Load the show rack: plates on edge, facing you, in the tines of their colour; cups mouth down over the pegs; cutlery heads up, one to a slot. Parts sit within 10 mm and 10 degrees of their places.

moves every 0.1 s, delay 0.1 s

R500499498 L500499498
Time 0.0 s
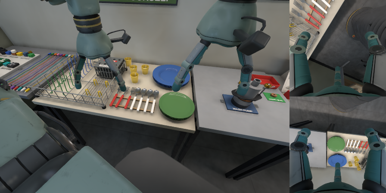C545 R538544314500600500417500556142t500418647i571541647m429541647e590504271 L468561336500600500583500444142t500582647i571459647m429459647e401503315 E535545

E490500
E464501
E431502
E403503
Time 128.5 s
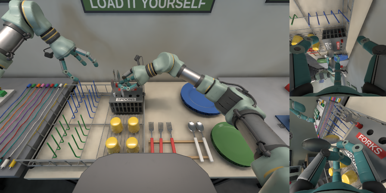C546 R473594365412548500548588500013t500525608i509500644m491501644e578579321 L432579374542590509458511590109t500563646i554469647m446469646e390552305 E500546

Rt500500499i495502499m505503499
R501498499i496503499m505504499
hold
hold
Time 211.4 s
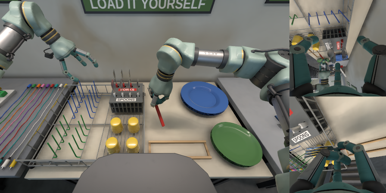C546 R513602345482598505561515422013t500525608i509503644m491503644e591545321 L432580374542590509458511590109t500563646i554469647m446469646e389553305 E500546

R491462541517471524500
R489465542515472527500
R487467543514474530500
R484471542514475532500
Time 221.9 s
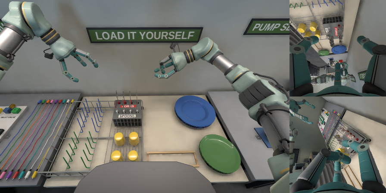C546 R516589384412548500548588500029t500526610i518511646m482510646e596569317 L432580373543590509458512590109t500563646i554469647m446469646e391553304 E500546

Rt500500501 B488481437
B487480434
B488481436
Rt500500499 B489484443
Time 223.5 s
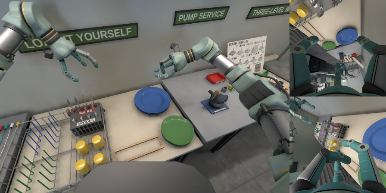C546 R516589384412548500548588500029t500526610i518511646m482510646e594569318 L432580373542590509458511590109t500563646i554469647m446469646e389553305 E500546

hold
hold
Rt500500499
Rt500496506i503502502m497502502
Rt500478524i517510505m483510505
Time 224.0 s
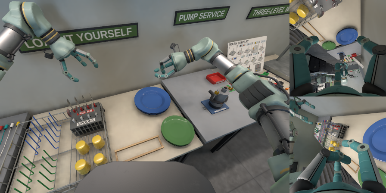C546 R516589384412548500548588500029t500525610i518511646m482510647e594569318 L432580373542590509458511590109t500563646i554469647m446469646e389553305 E500546

Rt500440541i536520505m465521505
Rt500411530i545526499m455526499
Rt500424511i536521495m464521495
Rt500452495
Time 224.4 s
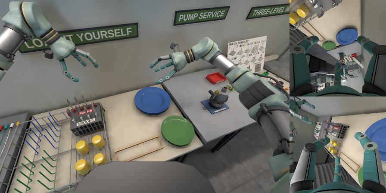C546 R516589384412548500548588500106t500451653i558533651m442533651e594569318 L432580373542590509458511590109t500563646i554469647m446469646e389553305 E500546

Rt500479495
Rt500491497
hold
Lt500502500i502499500m498499500
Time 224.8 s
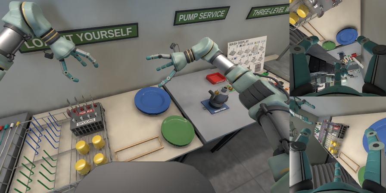C546 R516589384412548500548588500142t500419647i571541647m430541647e594569318 L432580373542590509458511590109t500563646i554469647m446469646e389553305 E500546

Lt500507501i506496501m494497501
Lt500510502i512493501m489493501
Lt500512501i514492500m487492500
Lt500512499i510494499m490494499
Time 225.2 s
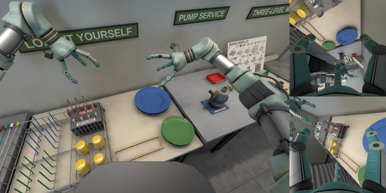C546 R516589384412548500548588500142t500418647i571541647m429541647e594569318 L432580373542590509458511590130t500572648i564463648m437463647e389553305 E500546

hold
hold
hold
R501500498498502500500t500501500 L499501495t500499500m501501500
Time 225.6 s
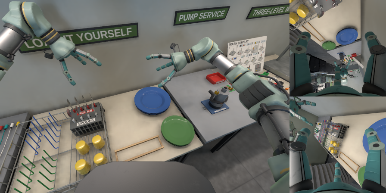C546 R516589384412548500548588500142t500418647i571541647m429541647e594569318 L432580373542590509458511590142t500582647i571459647m429459646e389553305 E500546

R504506497490509499500t500510500i492495500m508496500 L490512476501503496500t500488500i492505500m508505500
R508513496481518498500t500512500i490494500m510494500 L481525454502505491500t500488500i490506500m511506500
R511518496473526498500t500511500i491495499m508495499 L477535435503507484500t500490500i491505500m510506500
R513520496470529498500t500507500i492495499m508495499 L481538425504507478500t500493500i491505500m510506500
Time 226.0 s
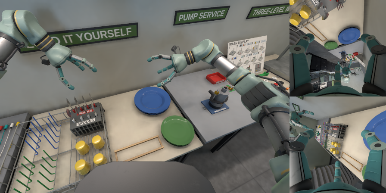C546 R517591384413549503548587488131t500427647i563537648m437537648e595570316 L429583368545589508460512591129t500572647i563463647m437464647e384558299 E500546

R513520497469530499500t500506500i491495500m509495500 L489536421504505473500t500494500i491505500m510506500e451539415
R514521498469531500500t500505500i490494500m510494500 L499532421503503469500t500495500i491505500m510506500e455519410
R515521499469532502500t500506500i490494500m510494500 L509526426501499466500t500495500i491505500m510506500e463504413
R515521500469532503500t500507500i490494500m509495500 L517520432498495465500t500493500i491505500m510506500
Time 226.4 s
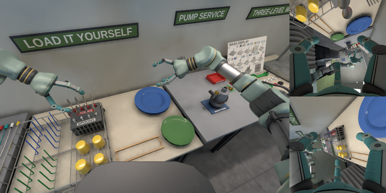C546 R522598384417554515536572441105t500437647i551529647m449530647e603573313 L426597341571570509471518594104t500563647i552470647m451472647e368571273 E500546

R515521500469532504500t500508500i490494500m510494500 L524515442493491463500t500492500i491506500m510506500
R514520500469531505500t500508499i490494497m510494498 L528512451490488463500t500492500i491506500m510506500
R514521499470531506500t500508500i490494493m510494494 L531511464486484463500t500492500i490506500m510506500
R514521499470531506500t500508500i490494489m510494490 L532512475482481465500t500492500i490506500m511506500
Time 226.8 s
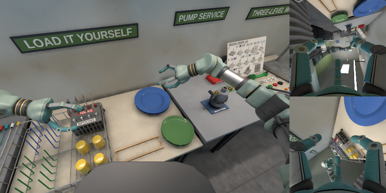C546 R526606385422558524507547412079t500447646i538522645m461522646e607576310 L434602323592537513474535590079t500553647i541477647m463479647e360569250 E500546

R514521499470532507500t500509499i490494489m511494488 L534515489478479467500t500491500i489506500m511506500
R514521499470532507500t500512493i496498494m504498494 L535519500475477470500t500488500i489506500m511506500
R513523498470532508500t500512490i496498497m503498496 L537524512473476473500t500488500i488507500m510506500
R513523498470532508500t500512488i498499499m502499498 L539529522471476476500t500487499i490506499m505503499
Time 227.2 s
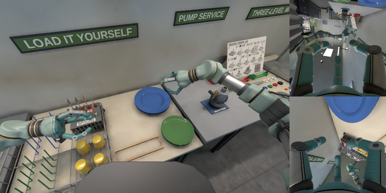C546 R531613385428562531472515405054t500460642i528516634m472516634e610577307 L445606321595507530472564572051t500540647i528484647m476486647e360574244 E500546

R513523497470532508500t500509496i496498497m504498497 L542536531469476479500t500487499i494503499m504502499
R512523497470532508500t500508500i487493493m513493493 L544541538467475482500t500487500i496502500m502501500
R512524497470532507500t500497502i501500500m501500500 L546546543467475485500t500494498i489506496m511506496
R512525497471532507500t500499497i504502502m497502502 L547550546466476488500t500498500i499501500m501501500
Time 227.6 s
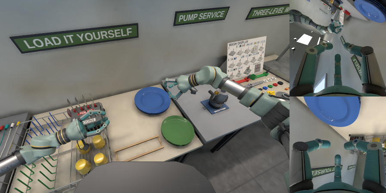C546 R535622385434567534441481421034t500472636i520512629m480512629e611579305 L458618332584500554476589538030t500524647i519489647m481489646e368595244 E500546

R512525497471533507500t500499497 L548552547467477492500t500494498i493504497m506504497
R511526497472533507500t500501497 L548552547467478495500t500485494i485509491m514508492
R511526497472534506500 L548551548467479498500t500499500i501500500m499500500e559546543
R511526496473535506500 L549550549467479500500t500505503i509495504m492495504e566541547
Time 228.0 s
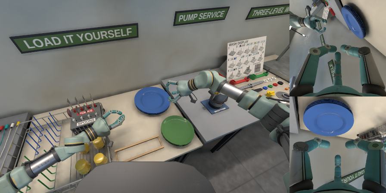C546 R538630384441573534421456457043t500470633i526515632m475515633e611581304 L472635348568515571482598497005t500514642i507496641m492496641e382614253 E500546

R511526496474535505500 L550549550467480503500e573534553
R511526496475536505500 L550545551467481504500m494496503
R511526497476537505500 L547540551469483506500
R511527498477537504500 L542533548473485507500
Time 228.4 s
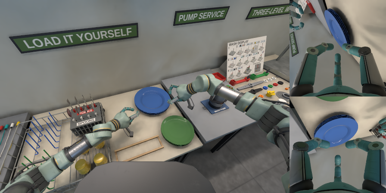C546 R542639383450580533416445505044t500470633i526515632m475515633e610583304 L488652365552543574486590458027t500522647i519490646m482489646e404625269 E500546

R510530498479536504500 L529520534481490506500
R507531498482533503500
R504523497488523502500 L505502505
R501511498494513500500
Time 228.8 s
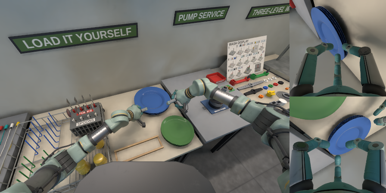C546 R545650383459586532429448548044t500470633i526515632m475515633e606586304 L496659376541560569487578440027t500522647i519489647m481489647e422626283 E500546

R500503498
hold
hold
hold
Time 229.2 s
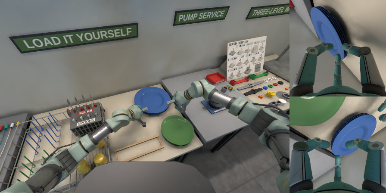C546 R546652383461587532433450555044t500470633i526515632m475515633e606588305 L497659376541560568487578439027t500522647i519489647m481489647e424626284 E500546

L499499499
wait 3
R499498499
R498498499 L498499499
hold
hold
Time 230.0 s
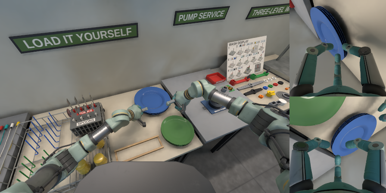C546 R546652383461587532433450555044t500470633i526515632m475515633e605588305 L496659376541560568486578439027t500522647i519489647m481489647e424626284 E500546

hold
hold
R492506505t500501500i499500500
R485515511500500501500
R478522516
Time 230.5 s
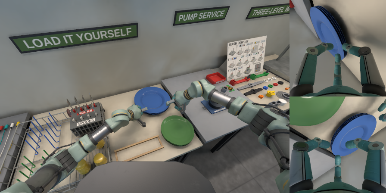C546 R546652383462587532433450555044t500470633i526515632m475515633e605588305 L496660376541560568486578439027t500522647i519489647m481489647e423626284 E500546

R477524517
R482523513
R489521507
R495515503
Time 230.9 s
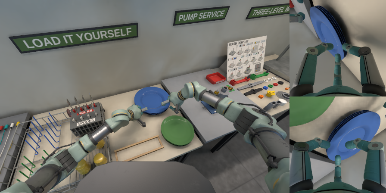C546 R539660389460586531433450555043t500471633i525515632m475515633e595592309 L496660376541560568486578439027t500522647i519489647m481489647e424626284 E500546

R497508501
R496503502
R494500503
R492499504
